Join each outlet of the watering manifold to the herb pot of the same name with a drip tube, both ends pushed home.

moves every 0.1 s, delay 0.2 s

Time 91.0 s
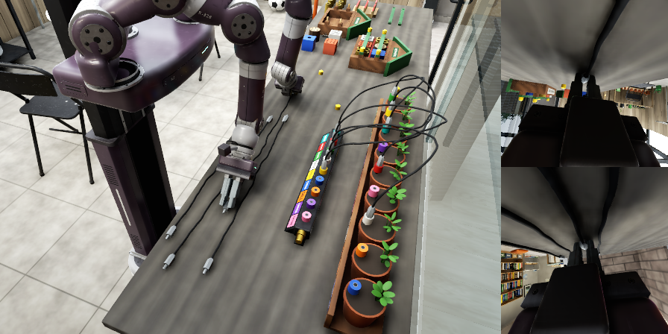C544 R480683406474571434593500463012e492573444 L538683551526571566407500537012e526573512

hold
R500487502502501497500 L498486496497497498500
R502473505505503494500 L497472493494494496500
R503464505508506491500 L497463490491492494500
R503462502510508489500 L498461487490491493500
R504467499511508488500 L500466486490491492500
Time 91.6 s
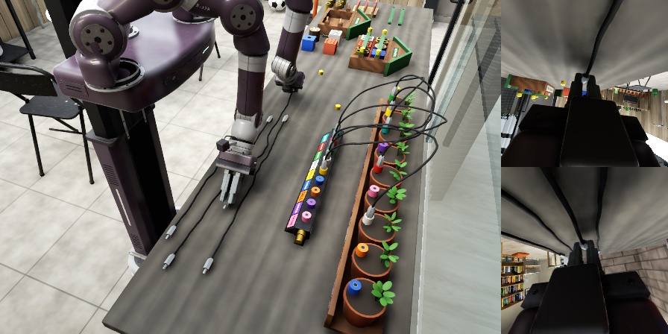C544 R481678408476574437592497462012e491566443 L538677550525573564406504533012e526566512

R505474497512508488500 L503472487491491492500
R505477496512508487500 L504476487492491493500
R506477496513507487500 L505476487492492493500
R505477496513507488500 L504476488491492492500
R505476496512507488500 L503476488491492492500
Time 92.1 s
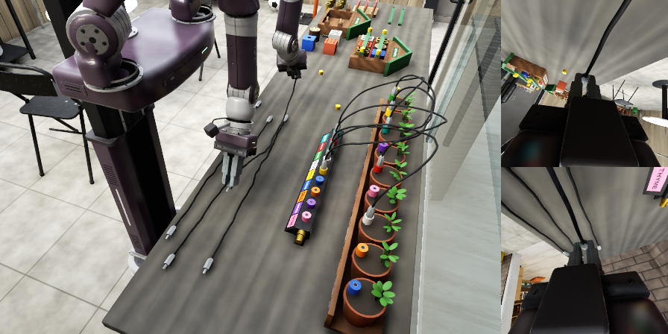C544 R484662408486589457584487447012e482542432 L539661543526579555404522515012e520546511

R506476496512507487500 L503477488492491492500
R506477496513507487500 L504477488492491492500
R506477496513507488500 L504477487492492492500
R506476496512508488500 L504476487491492493500
R507476496512507488500 L504476488491492493500
